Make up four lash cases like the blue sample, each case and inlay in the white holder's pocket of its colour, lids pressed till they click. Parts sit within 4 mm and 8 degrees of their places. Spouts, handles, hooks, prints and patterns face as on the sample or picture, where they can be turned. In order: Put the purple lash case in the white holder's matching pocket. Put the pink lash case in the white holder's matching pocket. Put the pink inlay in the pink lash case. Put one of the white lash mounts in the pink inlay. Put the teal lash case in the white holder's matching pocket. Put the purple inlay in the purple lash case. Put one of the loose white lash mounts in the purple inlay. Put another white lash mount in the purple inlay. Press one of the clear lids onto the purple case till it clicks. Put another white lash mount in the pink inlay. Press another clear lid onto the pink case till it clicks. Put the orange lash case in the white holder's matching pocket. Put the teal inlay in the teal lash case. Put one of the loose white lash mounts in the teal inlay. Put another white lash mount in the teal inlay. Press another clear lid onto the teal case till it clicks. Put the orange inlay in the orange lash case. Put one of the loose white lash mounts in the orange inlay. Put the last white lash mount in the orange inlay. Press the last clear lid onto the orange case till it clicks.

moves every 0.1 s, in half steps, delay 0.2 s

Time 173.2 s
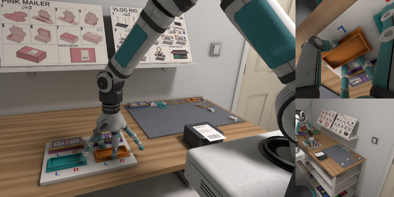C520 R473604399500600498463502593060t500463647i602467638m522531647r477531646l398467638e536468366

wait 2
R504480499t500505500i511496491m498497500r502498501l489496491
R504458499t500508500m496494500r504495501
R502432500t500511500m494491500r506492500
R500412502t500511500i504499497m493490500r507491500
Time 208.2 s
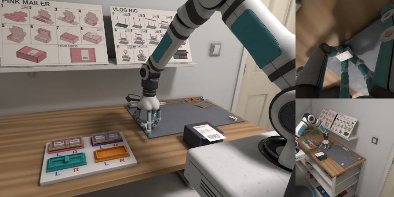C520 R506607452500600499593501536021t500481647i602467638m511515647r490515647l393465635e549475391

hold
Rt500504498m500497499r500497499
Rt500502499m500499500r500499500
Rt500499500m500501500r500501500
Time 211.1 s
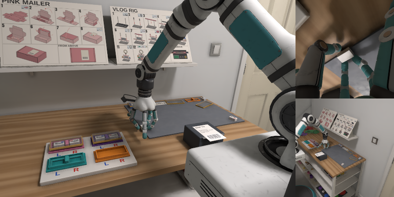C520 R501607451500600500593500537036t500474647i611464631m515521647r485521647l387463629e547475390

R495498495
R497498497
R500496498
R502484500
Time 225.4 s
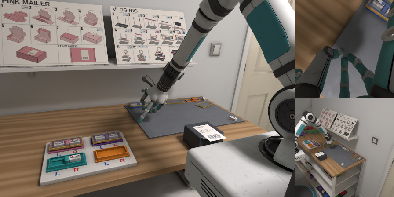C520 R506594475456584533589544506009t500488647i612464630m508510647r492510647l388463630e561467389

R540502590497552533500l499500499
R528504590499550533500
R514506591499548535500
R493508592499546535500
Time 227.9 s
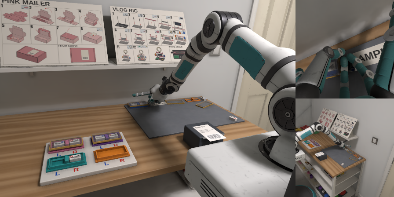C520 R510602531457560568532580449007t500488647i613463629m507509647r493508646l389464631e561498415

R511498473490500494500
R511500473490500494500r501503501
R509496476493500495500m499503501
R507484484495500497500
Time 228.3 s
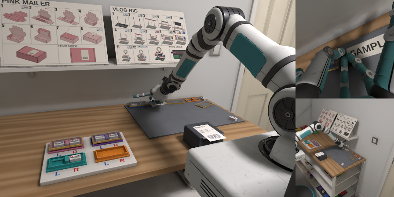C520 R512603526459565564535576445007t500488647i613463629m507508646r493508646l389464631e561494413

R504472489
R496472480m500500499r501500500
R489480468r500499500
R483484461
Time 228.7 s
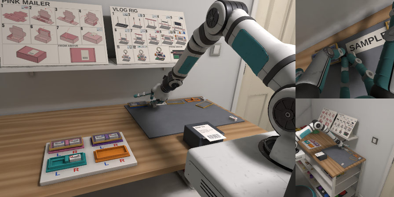C520 R513600523461569562536573442009t500488647i613463629m507511647r493511647l389464631e562490411

R486488462
R493492475
hold
hold
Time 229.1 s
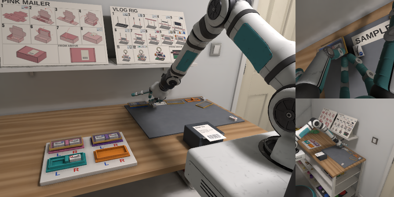C520 R510597516461569562536573442009t500488647i613463629m508510646r493510647l389464631e561485407

hold
R509506523505494503500
R517512550508490507500
R523518560508488507500
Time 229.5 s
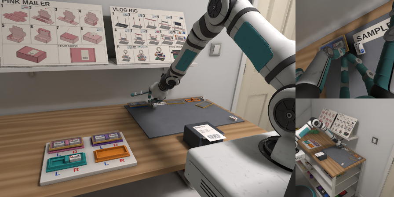C520 R510596515461569561537573442009t500488647i613463629m508510646r493510647l389464631e560484406

R520516557510488506500
R513518534507492505500
R506518511
R502512500
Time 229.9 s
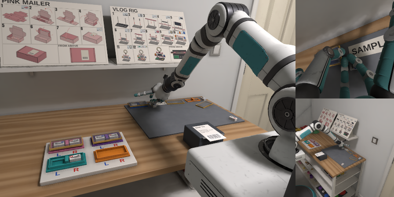C520 R513600526453563562538577449009t500488647i613463629m508510646r492510647l389464631e564493414

R501506496
R503504487495500495500r500502500
R505502476488500490500
R507500468485500489500m499500501r500505501
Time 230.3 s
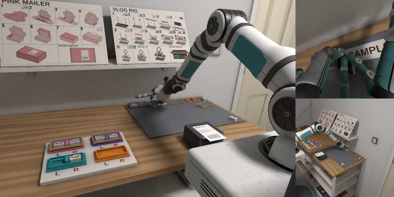C520 R513603528452562562538578451007t500488647i613463629m508510646r493507646l389464631e564496415

R507498466483500487500
R507498466483500487500r500506502
R507498468483500487500
R507500468483500487500
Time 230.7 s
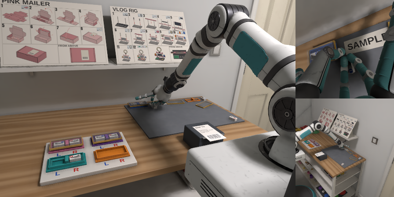C520 R515603522457572555544570443007t500488647i613463629m508509647r493507645l389464631e564492413

R509500465483500485500r499506503
R510500459480500484500
R511500457478500482500
R512500459478500482500r499506503
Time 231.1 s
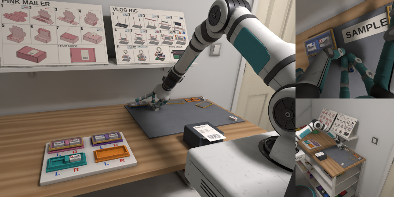C520 R516603515464582545550558435007t500488647i613463629m508509647r494508645l389464631e563489410

R510500459478500484500r499507503
R510500459478500484500r499507503
R510502459478500482500r498507503
R509502457478500482500
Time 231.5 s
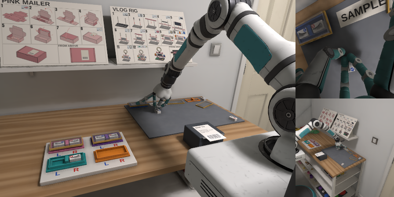C520 R518603506475591532556541428008t500488647i613463629m508510647r494509646l389464631e561486408

R510502453478500482500r498506503
R513502448478500484500
R513502448481500486500r498506503
R510500453483500487500
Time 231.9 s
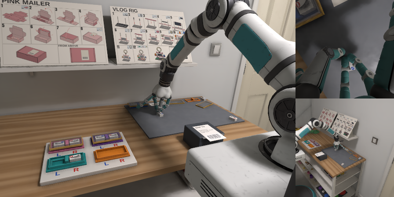C520 R520604497487598517560521423008t500488647i613463629m508510647r494510646l389464631e559486407

R505488468488500492500
R503474485r498503502
R499472484r500498499
R493480469r501495498
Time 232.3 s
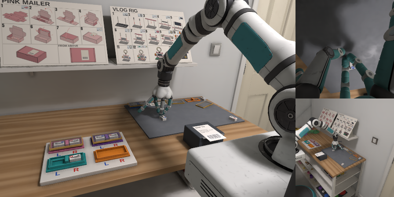C520 R522603488496600506561507421011t500488647i613463629m507510647r492514649l389464631e558484405

R489484459
R487486460
R492490473r501498499
hold
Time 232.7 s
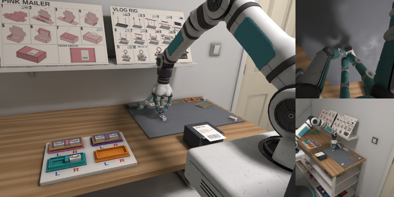C520 R521599482496600505561507421010t500488647i613463629m507510647r492511648l389464631e558479401

hold
R504498499500484498500
R508498498499466496500t500496499m502503499r498503499
R510498500499448496500t500493499m504506499r496506499
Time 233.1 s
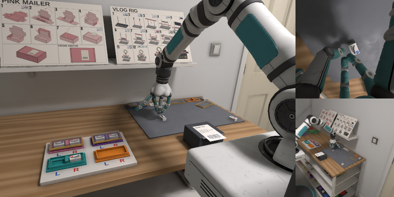C520 R520598479496600505561507421009t500488647i613463629m507510647r492510647l389464631e558477399

R515498501499434496500t500490500m506508500r494508500
R515498501501426496500t500489500m507510500r493509500
R516498501499424496500t500489500m507510500r493510500
R516498501499424496500t500489500m507510500r493510500
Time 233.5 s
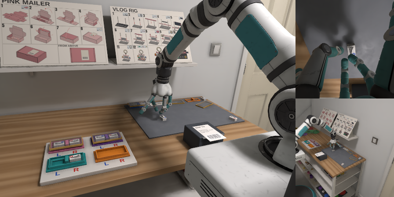C520 R521598479497600503585504447020t500481646i613463629m510514646r489515646l389464631e558478400

R515500501500424498500t500490500m506509500r494509500
R514500499498426498500m504506501
R514502499497430497500
R510504500500444498500
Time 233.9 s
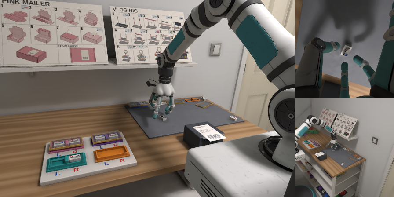C520 R524598479499600502600501501048t500468646i613463629m518525646r481526646l389464631e559478400

R506508499500462500500
R506506499500482500500l498499498
hold
R502498500500500500500
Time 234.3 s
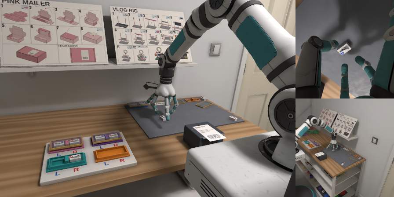C520 R526599479500600500591500542055t500464646i613463629m520528647r479529646l389464631e559479401

Rl499500499
R502500498t500501501m499498500r500500501
R503516497t500505501m497495500r502497501
R503530497t500508500m495492500r504494500
R502530498t500510500m493491500r506491500
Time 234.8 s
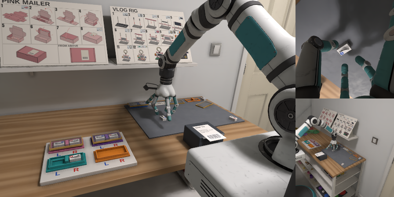C520 R526600479500600500590500544054t500465647i613463629m520528647r479529646l388464630e559479402

R502518498t500511500m493490500r507490500
Rt500511500m493490500r507490500
Rt500511499m496495499r507490499
Rt500506499m496495499r504495499
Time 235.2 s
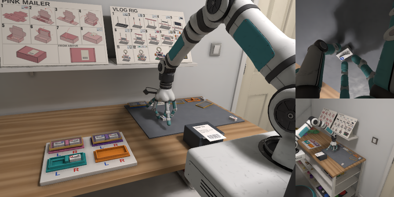C520 R526606479500600500590500544034t500475647i613463629m514519647r484521647l389464631e558482403

Rt500503498i499500501m498496498r501498498
Rt500504497i496501504m497495497r502497497l501500501
Ri495502505l503501502
R502496500i494502505m498496498r501498499l503501503
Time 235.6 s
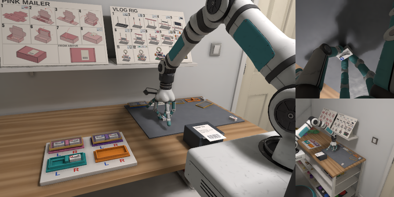C520 R526606479500600500590500544022t500481648i613463629m510515648r489516648l389464631e558482403

R502482500i496501503l503501502
R499462496500498500500i497501502l505501504
R486446481500492500500i496501503m499495498r500498499l504501503
R467440462500484500500i496501503l504501503
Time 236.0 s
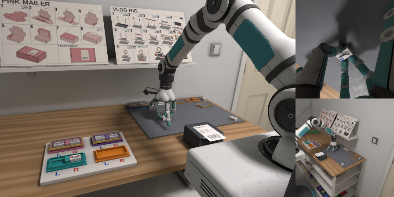C520 R526605479500600500590500544021t500481647i607465634m510515647r489516646l392465633e558481403

R441454437500474500500
R423474418500464500500
R415490408500460500500m499495498l502501501
R412496406498460500500
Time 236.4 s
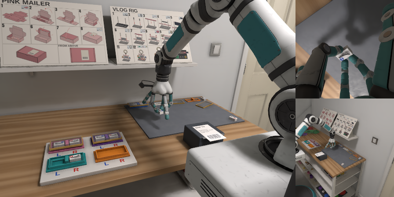C520 R519594471500600501584500554022t500481647i603466637m510515647r489516646l397466637e557474396

R412498406498460500500
R414498406498458500500
R414498406500458500500
R412498406500460502500r499498500
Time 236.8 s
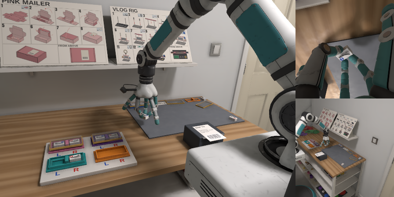C520 R499593452500600500564500576022t500481647i602467638m510514647r489516646l399467638e550470386

R412498406498460502500
R415498408498460500500
R415498408498460500500
R412498406500460502500
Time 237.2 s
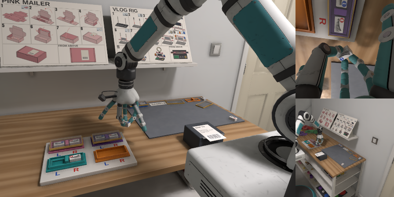C520 R480593432500600500538500592022t500481647i602467638m510514647r489516647l399467638e542469377

R412496406500460502500
R414496406498458500500
R415498408498458500500
R415500408500460502500
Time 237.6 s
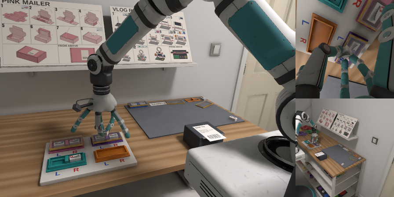C520 R461593412500600501509499600022t500481647i602467638m510514647r489516647l399467638e533471369

R417502409500462502500
R423506416498464500500
R442516439498472500500
R467522462500484502500
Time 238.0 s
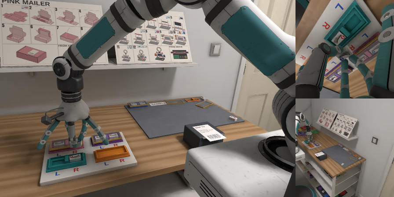C520 R442593392500600501478499598022t500481647i602467638m510514647r489516647l399467638e523477362

R486514483500492502500
hold
hold
hold
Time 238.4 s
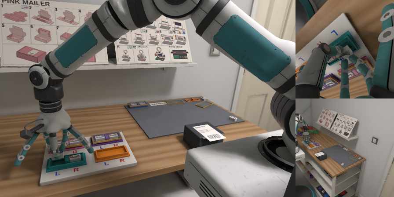C520 R432597383500600501464500593022t500481647i602467638m510514647r489516647l399467638e517483358

R504498499
hold
R503502497500506500500
R503506497500510500500
R502510498
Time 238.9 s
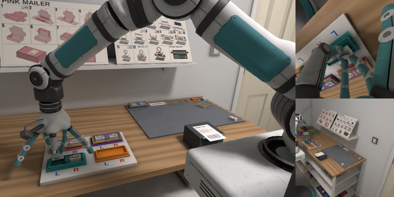C520 R432597383500600500464500593022t500481647i602467638m510514647r489516647l399467638e517483358

R502512500
R502510500
R504508499
R504504499
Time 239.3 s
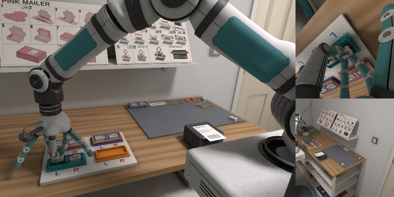C520 R432600383500600500468500595022t500481647i602467638m510514647r489516647l399467638e517484358

R504502499
hold
hold
hold
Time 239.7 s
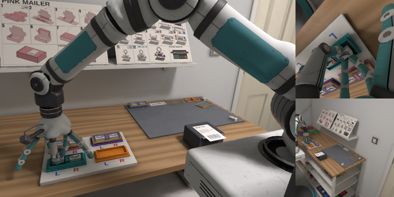C520 R433601383500600500468500595022t500481647i602467638m510514647r489516647l399467638e516484359

R502498498t500503499m500498499r500499500
R500500498t500501500m500499500r500499500
Rt500499500m500501500r500501500
R502498500m501501500r499501500
Rt500499500
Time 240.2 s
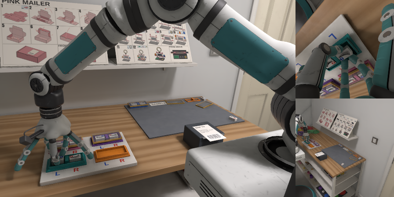C520 R432602383500600500468500595023t500480648i602467638m511515648r489516647l399467638e516485359

Rt500499500m501501500r498501500
Rt500496500m502503500r497503500
Ri501500500m502503500r498503500
Rr499502500
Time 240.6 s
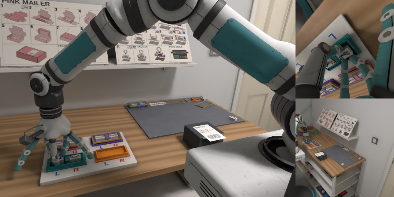C520 R432602383500600500468500595026t500478648i602467638m511516647r487517647l399467638e516485359

R504494499t500504499i510497492m498497499r502498500l488496491
R504480499t500507499m497495499r503495500
R507464503500502500500
R527458521502516502500t500502499m499498499r501498499
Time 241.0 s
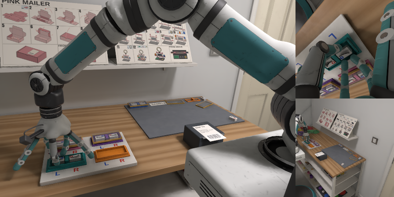C520 R432601383500600500468500595028t500478647i608465634m512517647r487518647l392465634e516485359

R552464542502530502500t500503498i499500500m498497498r502497498l501500501
R575476564505544503500t500501500i501500499m500499500r501499500l499500499
R590488577505552503500t500502499i500500499m499498499r502498499l501500501
R597494581505556503500i500500499m499499500l502501502
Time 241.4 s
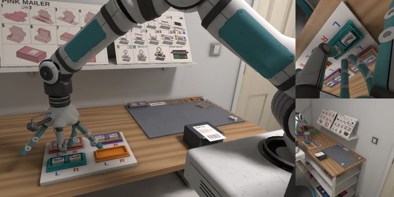C520 R439594389499600502483498599018t500483645i610464632m510513646r489514646l389464630e521478360

R595496582505558505500i499500501l503501503
R595498582505556505500l503501503
R597498581505556505500i501500499
R597498581505556505500l502501502
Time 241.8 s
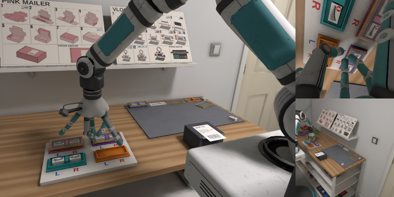C520 R459593407497600506525495597015t500484645i606465635m509512645r491513645l391464633e533470365

R597498581504556507500i499500500
R597498581504556507500i497501502
R595498582504558507500i496501503
R595498582504558507500i496501503
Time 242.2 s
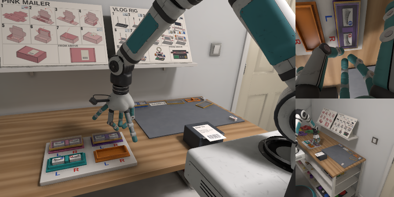C520 R480593425495599510563495578015t500484645i606466635m509512645r491513645l393465635e543465370

R595498582504556509500i497501502
R597498581504556509500
R597498581504556509500
R597498581502556510500
